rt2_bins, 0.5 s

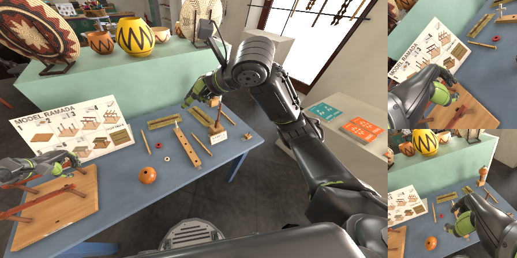R 444 -33 1171, 3 68 -73, 95 -25 -19, 19, tips 15 23 124, 15 71 125, 6 43 74, -10 40 66, -22 39 60. L 382 422 941, 0 -1 -100, -100 3 0, 21, tips 15 -28 125, 24 -65 125, 6 -65 125, -10 -40 66, -22 -39 60. Base. Head -8 48. Camera 100 -9 1418, 66 -10 -74, -14 -99 0

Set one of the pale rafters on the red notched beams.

0 128 128 128 128 128 128 205 128 128 128 128 128 128 128 128 128 128 128 128 128 128 128 181 54 125 130 128 67 198 128 128 128 128 128 128 128 128 128 128 128 128 128 128 128 128 128 128 128 128
